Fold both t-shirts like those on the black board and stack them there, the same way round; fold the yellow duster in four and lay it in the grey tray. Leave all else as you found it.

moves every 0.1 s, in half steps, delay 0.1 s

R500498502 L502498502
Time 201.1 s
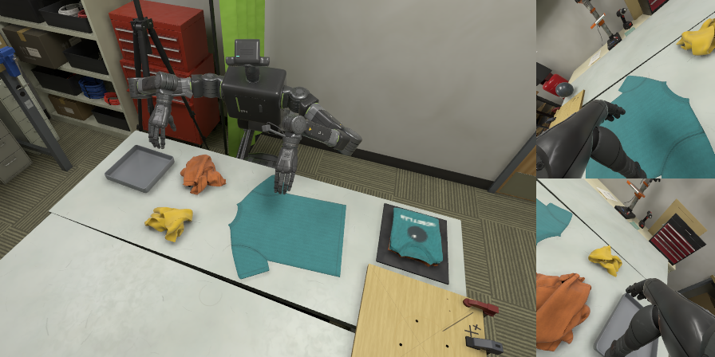C547 R404706503500600500476500403096t515488623i521606624m504606625r487607622l472604602e359693576 L522718457500600500525500597096t515512623i521394624m504394625r487393622l472396602e593708505

L526494501500492500500
L566488497500480500500
L598484497500470500500
L608482497500466500500
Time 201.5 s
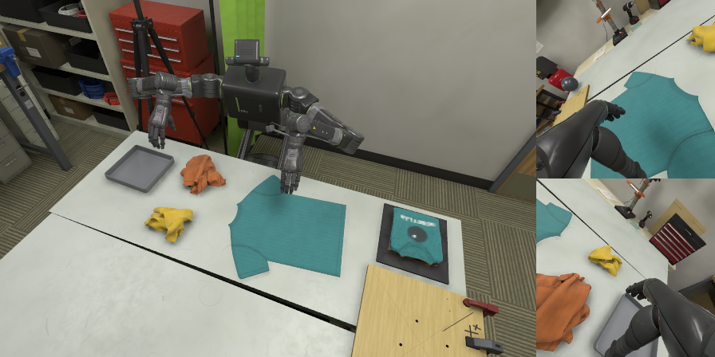C547 R404706503500600500476500403096t515488623i521606624m504606625r487607622l472604602e358693576 L530717456500600500516500599096t515512623i521394624m504394625r487393622l472396602e596707507

L608482497500466500500
L606482495500466500500
L606482495500466500500
L606482495500466498500
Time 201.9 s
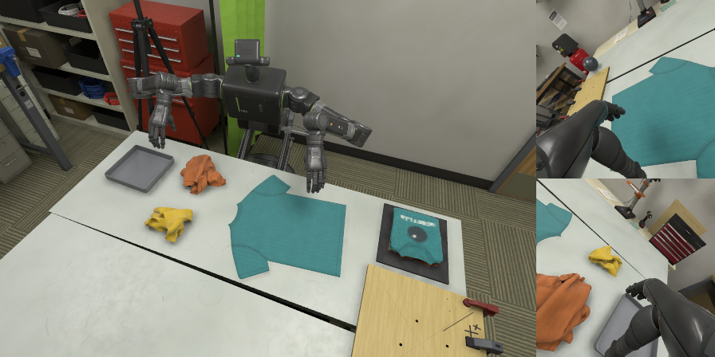C547 R404706503500600500476500403096t515488623i521606624m504606625r487607622l472604602e358693576 L551714455499600500493500600096t515512623i521394624m504394625r487393622l472396602e606705516

L608480495500466498500
L606482495500468500500e530484542
L606482497500468500500
L606482497498466498500
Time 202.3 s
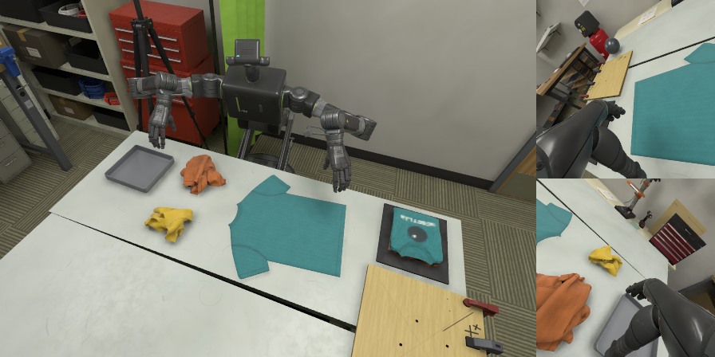C547 R404706503500600500476500403096t515488623i521606624m504606625r487607622l472604602e359693576 L572711453499600500471499596096t515512623i521394624m504394625r487393622l472396602e612703524

L604482497500466498500
L606482495500466498500
L606482495500468500500
L606482497498468500500
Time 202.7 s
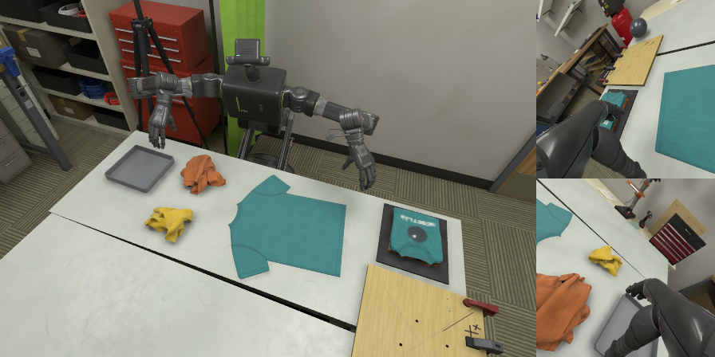C547 R404706503500600500476500403096t515488623i521606624m504606625r487607622l472604602e359693576 L593707452500600500450500587096t515512623i521394624m504394625r488393622l472396602e616701530

L604480497498466500500
L606480497500466498500
R500498502 L604482495500466498500
L602482495500466498500
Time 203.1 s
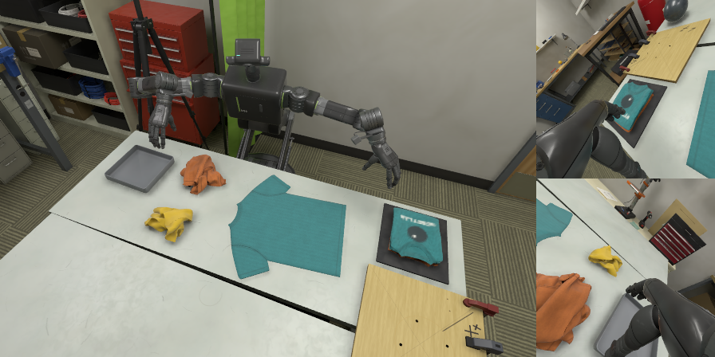C547 R404706503500600500476500403096t515488623i521606624m504606625r487607622l472604602e359693576 L614704451499600500432499573096t515512623i521394624m504394625r487393622l472396602e617700531

L604482495500466498500
L604480497500468498500e487484477
L578484498498476498500
L540490500498486498500
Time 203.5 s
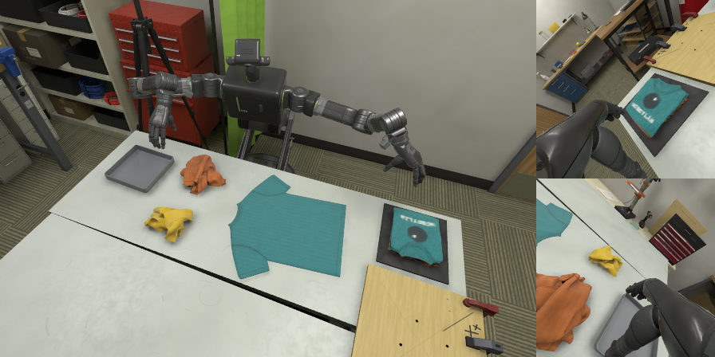C547 R405706503500600500476500403096t515488623i521606624m504606625r487607622l472604602e359693576 L635701449499600501417499556096t515512623i521394624m504394625r487393622l472396602e615699528

hold
hold
hold
hold
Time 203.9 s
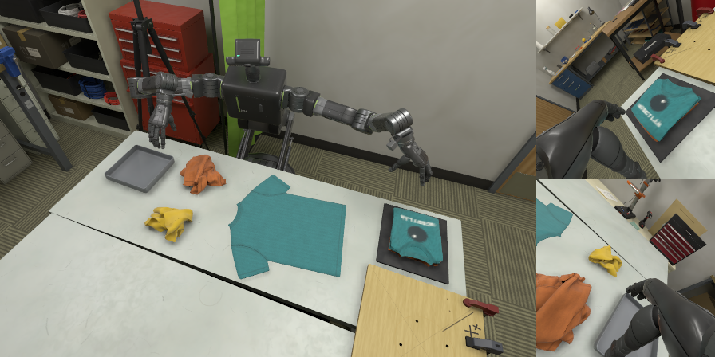C547 R405706503500600500476500403096t515488623i521606624m504606625r487607622l472604602e359693576 L638701449500600500415500553096t515512623i521394624m504394625r488393622l472396602e614697527

hold
L498492504
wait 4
L496496502
B500501500
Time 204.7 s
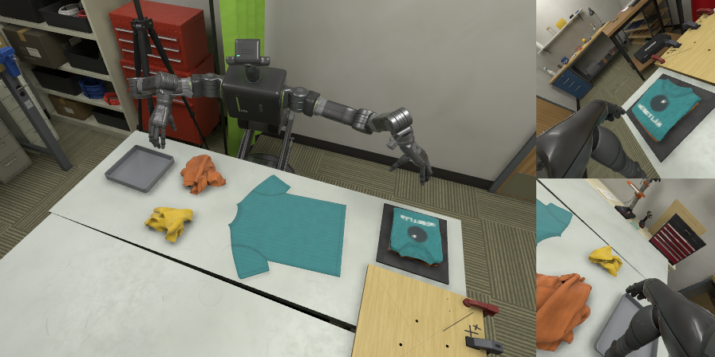C547 R405706503500600500476500403096t515488623i521606624m504606625r487607622l472604602e359693576 L638701449500600500415500553096t515512623i521394624m504394625r487393622l472396602e614697527

L494496504 B500502500
L494496504 B500503500
L492498506 B500504500
L490496506 B500504500
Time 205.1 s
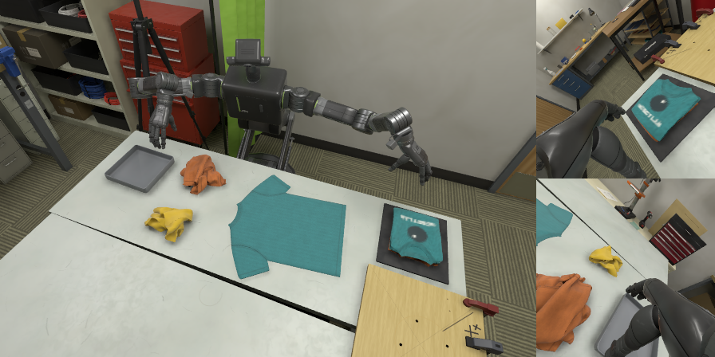C547 R405706503500600500476500403096t515488623i521606624m504606625r487607622l472604602e359693575 L637700449500600500415500553096t515512623i521394624m504394625r488393622l472396602e615697527

L490498506 B500505500
L488496505 B500506500
L486496505 B500507500
L486498505 B500507500
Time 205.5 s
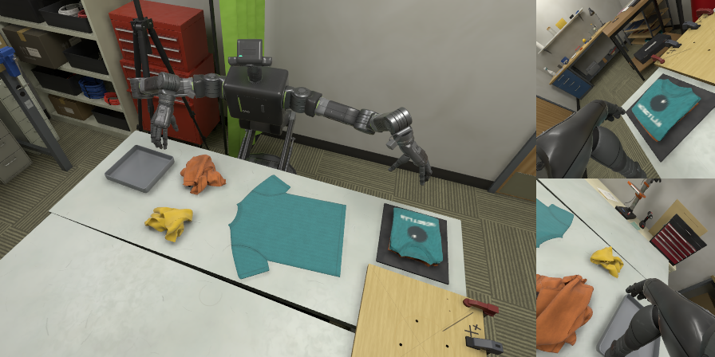C547 R407706502500600500476500403096t515488623i521606624m504606625r487607622l472604602e361693575 L637700449500600500415500553096t515512623i521394624m504394625r488393622l472396602e617698527

L484498507 B500508500
L480496507 B500509500
L480496507 B500510500
L480498507 B500510500
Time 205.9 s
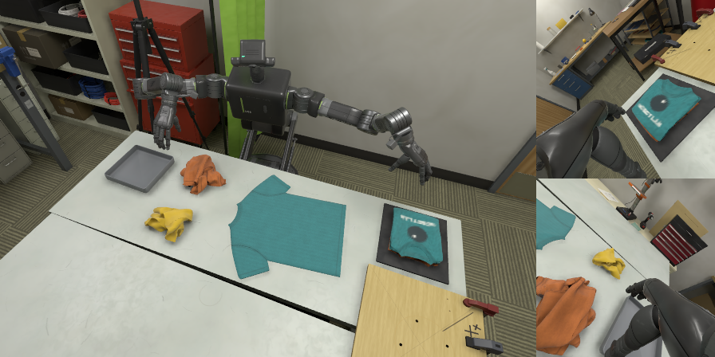C547 R410706501500600500476500403096t515488623i521606624m504606625r487607622l472604602e364693574 L638700449500600500415500553096t515512623i521394624m504394625r487393622l472396602e621698526

L478498509 B501511500
L476496509 B501512500
L474496507 B500512500
L474498507 B500513500
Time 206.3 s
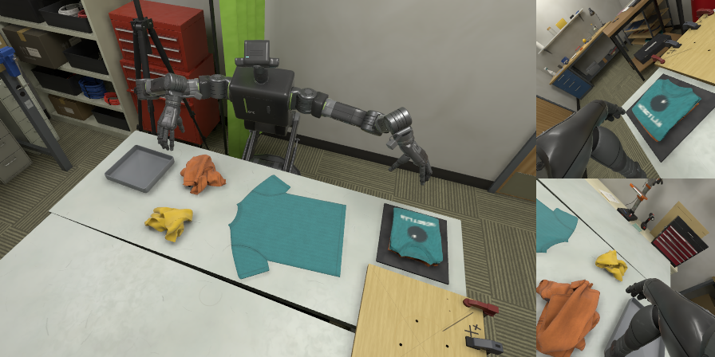C547 R414706500500600500476500403096t515488623i521606624m504606625r487607622l472604602e369693573 L638700449500600500415500553096t515512623i521394624m504394625r487393622l472396602e625699526

L471496511 B500513500
L469496511 B500514500
L470498509 B500514500
L469496511e500498500 B500515500
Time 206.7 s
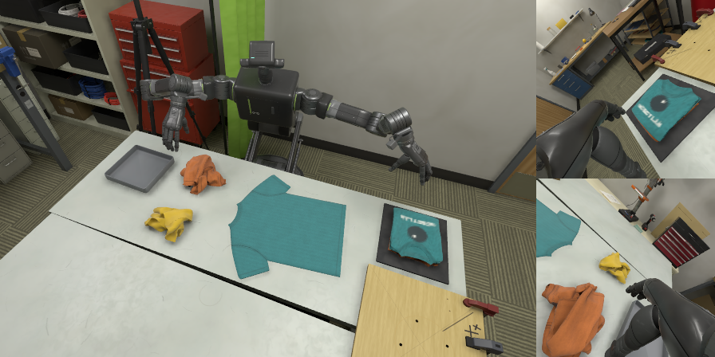C547 R420706499500600500476500403096t515488623i521606624m504606625r487607622l472604602e374693572 L638700449500600500415500553096t515512623i521394624m504394625r488393622l472396602e630699524

L470496509e502494504 B500516500
L467496510e502486502 B500516500
L465496510e504484506 B501516500
L465498510e506480510 B501516500
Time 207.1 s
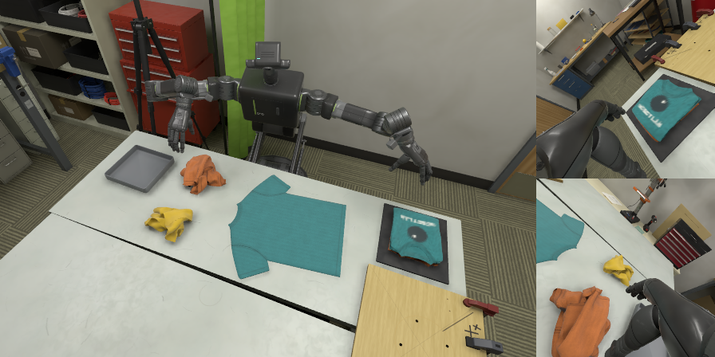C547 R426706497500600500476500403096t515488623i521606624m504606625r487607622l472604602e380693570 L638700449500600500415500553096t515512623i521394624m504394625r487393622l472396602e637698523

L463496510e504478508 B500517500
L465498510e504478506 B500518500
L465496512e504478504 B500518500
L465498510e502478504 B500518500
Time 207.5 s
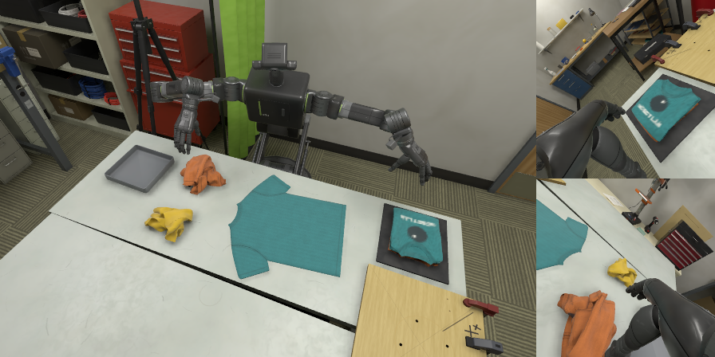C547 R432706496500600500476500403096t515488623i521606624m504606625r487607622l472604602e386693568 L637700449500600500415500553096t515512623i521394624m504394625r488393622l472396602e644694523

L461498510e498486498 B500518500
L461496512e496488496 B500518500
L463498512e498486496 B500518500
L461496510e496478502 B501519500
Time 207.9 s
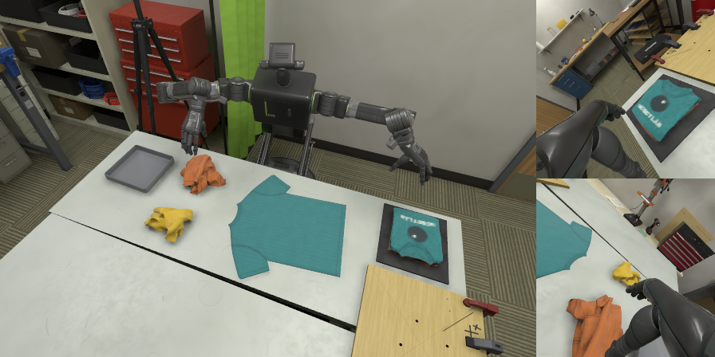C547 R440706494500600500476500403096t515488623i521606624m504606625r487607622l472604602e394692567 L638701449500600500415500553096t515512623i521394624m504394625r487393622l472396602e651691522

L461496512e496474502 B501519500
L463498512e494464504 B500519500
L463498512e496466506 B500519500
L461494512e494470502 B500519500
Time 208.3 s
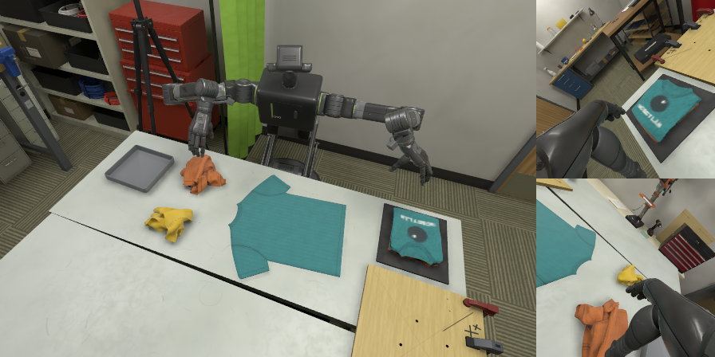C547 R447706491500600500476500403096t515488623i521606624m504606625r487607622l472604602e401693564 L638701449500600500415500553096t515512623i521394624m504394625r488393622l472396602e658686521

L463498510e492478496 B500518500
L461498510e490478494 B500518500
L461496512e492480496 B501519500
L461498512e490480494 B501519500
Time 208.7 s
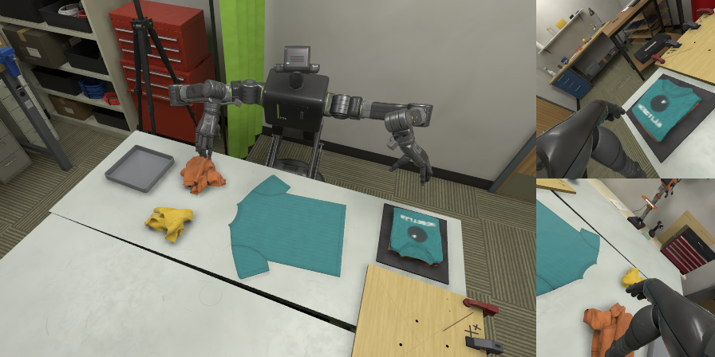C547 R454706490500600500476500403096t515488623i521606624m504606625r487607622l472604602e408693562 L638700449500600500415500553096t515512623i521394624m504394625r488393622l472396602e664681519

L465498510e488476493 B500518500
L463496512e488478493 B500518500
L463494512e488478493 B500518500
L465496510e488482491 B500517500
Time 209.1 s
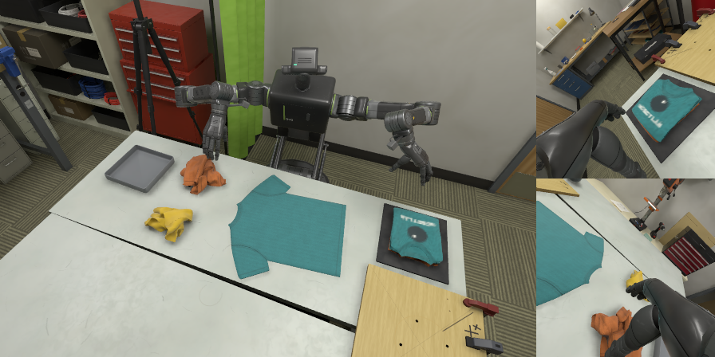C547 R462706488500600500476500403096t515488623i521606624m504606625r487607622l472604602e416693560 L638700449500600500415500553096t515512623i521394624m504394625r487393622l472396602e670676516

L465498510e488482491 B500517500
L467498510e488482491 B500516500
L467498510e486482491 B500516500
L469498511e486482491 B500515500
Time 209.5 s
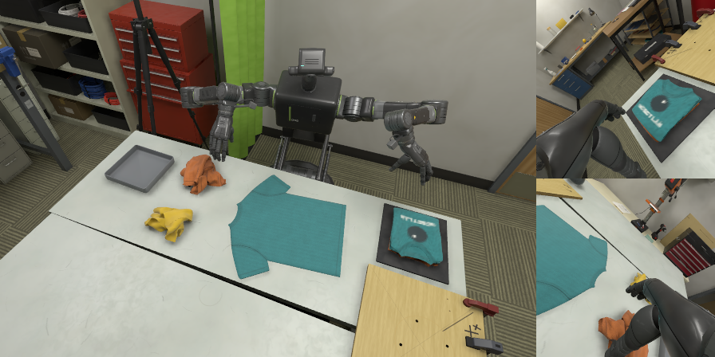C547 R468706486500600500476500403096t515488623i521606624m504606625r487607622l472604602e422693559 L638700449500600500415500553096t515512623i521394624m504394625r488393622l472396602e674673512

L469498511 B501515500
L470496509 B501515500
L472498509 B500515500
L474498509 B500514500
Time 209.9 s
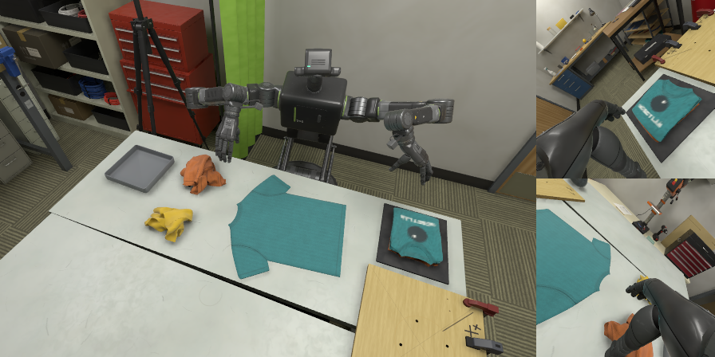C547 R474706484500600500476500403096t515488623i521606624m504606625r487607622l472604602e428693557 L638700449500600500415500553096t515512623i521394624m504394625r488393622l472396602e678670509

L473496511 B500513500
L474496509e486482493 B500512500
L476498507 B500512500
L478498507 B500512500
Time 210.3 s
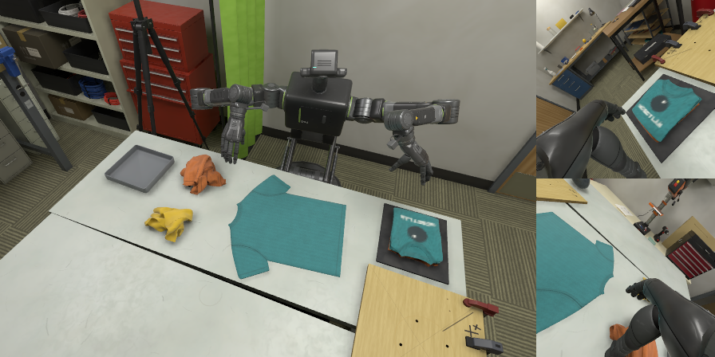C547 R480706483500600500476500403096t515488623i521606624m504606625r487607622l472604602e434693556 L638700449500600500415500553096t515512623i521394624m504394625r487393622l472396602e681668506

L480498507 B500511500
L482498507 B500510500
L480496507 B501509500
L482498507 B501508500
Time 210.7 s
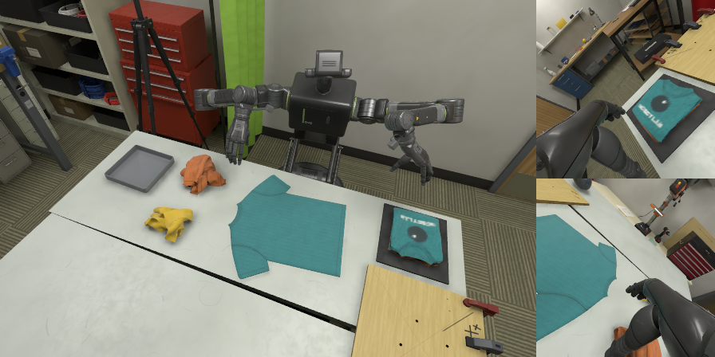C547 R484706482500600500476500403096t515488623i521606624m504606625r487607622l472604602e438693555 L638700449500600500415500553096t515512623i521394624m504394625r487393622l472396602e683665504

L484498505 B500508500
L486498505 B500507500
L488496505 B500507500
L490498506 B500506500
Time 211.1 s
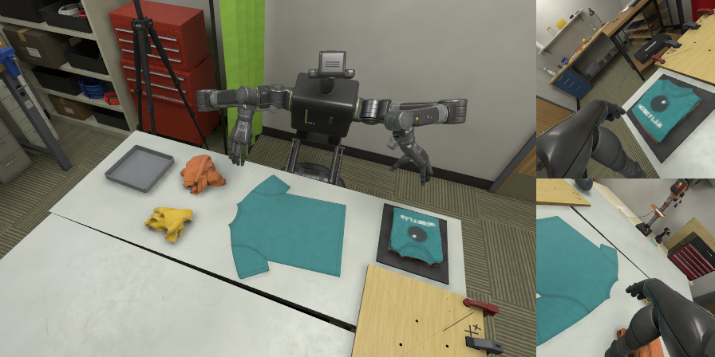C547 R487706481500600500476500403096t515488623i521606624m504606625r487607622l472604602e441693554 L638700449500600500415500553096t515512623i521394624m504394625r487393622l472396602e684664501

L490498504 B500505500
L494498504 B500504500
L494496504
L496498504 B500502500
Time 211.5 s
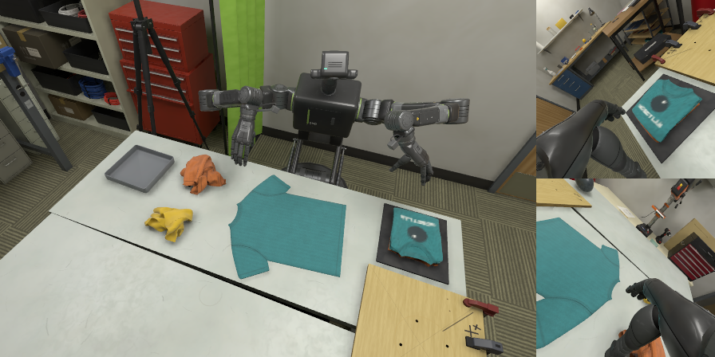C547 R489706480500600500476500403096t515488623i521606624m504606625r487607622l472604602e443693553 L638700449500600500415500553096t515512623i521394624m504394625r488393622l472396602e685663500

L496498504
hold
L500498502
hold
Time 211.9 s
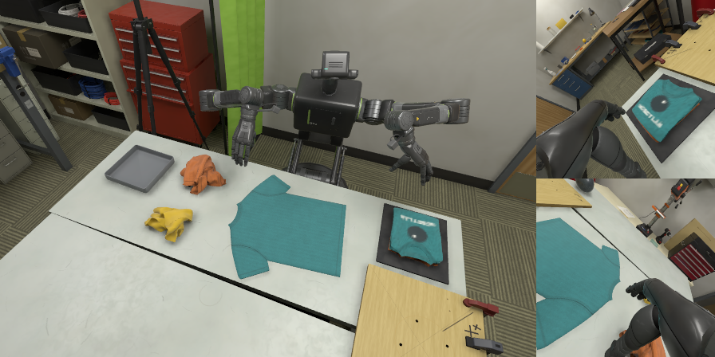C547 R489706480500600500476500403096t515488623i521606624m504606625r487607622l472604602e444693553 L638700449500600500415500553096t515512623i521394624m504394625r487393622l472396602e685663500

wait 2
R512512505t500504501i500497501m500496500r500496500l500497502 L482516501500514500500t500497501i500503501m500504500r500504500l500503502
R524528507t500509501i500491501m500491500r500491500l500493504 L462532500500528500500t500491501i500509501m500509500r500510500l500507504
R530538509t500510501i500489501m500488500r500488500l500491504 L448544499500536500500t500488501i500511501m500512500r500512500l500509504
R530538509t500513500i500488500m500488500r500488500l501491504 L448542499500538500500t500489500i500512500m500512500r500512500l501509504
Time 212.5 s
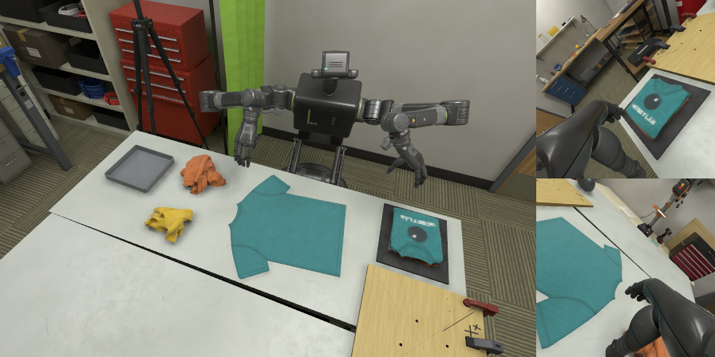C547 R492710481500600500476500403090t515495624i521599626m504600625r488600622l472600605e444693553 L633705449500600500422500563090t515506624i521401626m504400625r488400622l472400605e685664499

R530538509t500512500i500489500m500488500r500488500l501492503 L448544499500538500500t500489500i500511500m500512500r500512500l501508503
R530536509t500512500i500489500m500488500r500488500l500491502 L450542500500536502500t500488500i500511500m500512500r500512500l500509502e491506486
R530536509t500513500i500489500m500488500r500488500l500487501 L450544500500536502500t500487500i500511500m500512500r500512500l500513501
R530536509t500512500i500489500m500488500r500488500l500487500 L450542500500536502500t500488500i500511500m500512500r500512500l500513500
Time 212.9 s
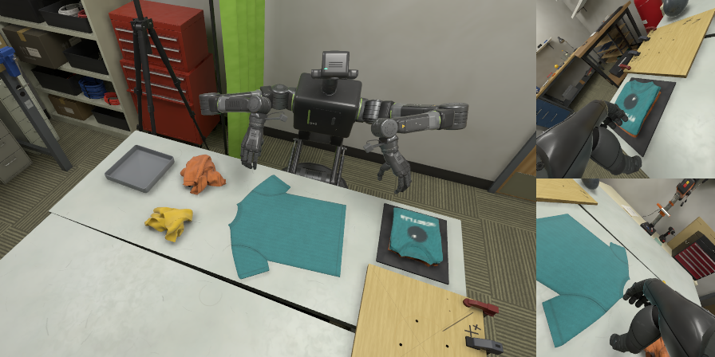C547 R498718482500600500476500403060t515509624i521584626m504584625r488584622l473587609e444696551 L623713448500600500440500580061t515491624i521416626m504416625r488416622l473413609e683666495

R530540509t500506500i500493500m500493500r500495500l500495500 L450544500500538500500t500490500i500510500m500510500r500505500l500506500
R530536507t500506499m500498499r500495500l500496500 L450542500500536500500t500495500i500503500m500502500r500505500l500504500
R530538507t500499500i500497500m500498500l500497500 L448544499498538502500t500501500i500502500m500501500r500502500l500503500
R530536509t500503500i500496500m500497500r500497500 L450542500498536502500t500498500i500502500m500502500r500503500
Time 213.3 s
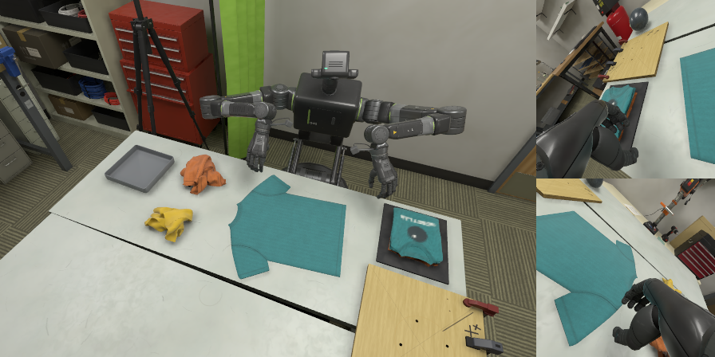C547 R504725484500600500476500403041t515519624i521576626m504576625r488575622l473577609e445698549 L613722448501600501462500592040t515481624i521425626m504425625r488425622l473423609e680668492

R530538509t500508499i500494499m500497500r500498500 L450542500500538502500t500490498i500507499m500504499e487510483
R530536509t500501500i500499500 L450542500500536500500t500498500i500502500m500502500
R530538509t500505500i500497500m500498500 L450542500500536500500t500494499i500503499m500502499
R530536509t500498500i500501500m500499500 L448542499500536502500t500503500i500498500m500500501
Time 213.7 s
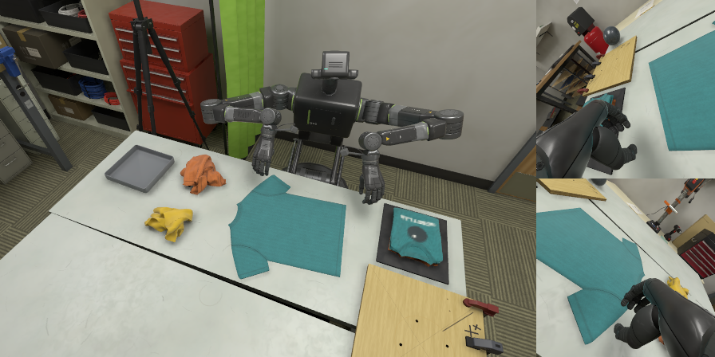C547 R509733485500600500476500403034t515523624i521571625m504573625r488573622l473575609e446701545 L603731448500600500486500599033t515476624i521429625m504428625r488427622l473425609e677670488

R530536507t500499500i500501500 L450542498500538502500t500502500
R532538508 L450542498498538502500
R532538510 L450544500498536500500t500502501
R528536509 L452540500500534500500e477516477
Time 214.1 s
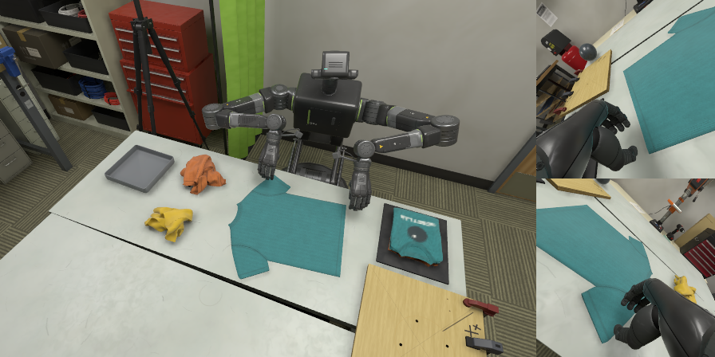C547 R515741486500600500476500403035t515522624i521572625m504572625r488573622l473575609e448705540 L593740447500600500512500599035t515478624i521428625m504428626r488427622l473425609e674674484

R518520507 L470526501500522502500e485508487
L488508501500510502500e496504496
R502498502
hold
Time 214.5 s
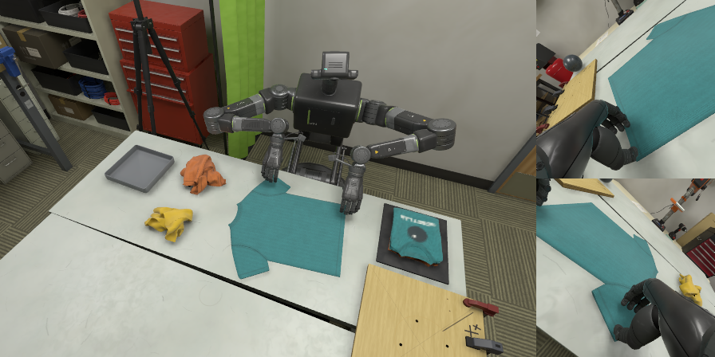C547 R518745487500600500476500403035t515522624i521572625m504572625r488573622l473575609e450708537 L587745447500600500525500597036t515479625i521428625m504428626r488427622l473425609e670676481

hold
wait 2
R500496502 L502500500
hold
hold
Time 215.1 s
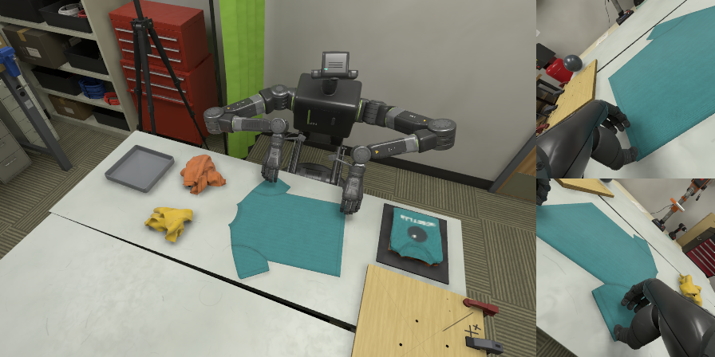C547 R518745487500600500476500403035t515522624i521572625m504572625r488573622l473575609e450708537 L588745447500600500525500597036t515479625i521428625m504428626r488427622l473425609e671676481

hold
R496504504 L496502506
R492510504 L488508507
R488516505 L484514509
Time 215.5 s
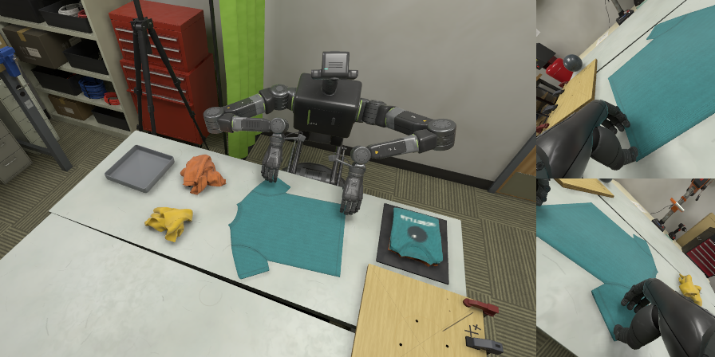C547 R518745487500600500476500403035t515522624i521572625m504572625r488573622l473575609e450708537 L587745447500600500525500597036t515479625i521428625m504428626r488427622l473425609e670677481

R488514505e491500518 L484514507498500500500
R492512504 L492510506
R498508502 L496506504
R502506502 L500506502
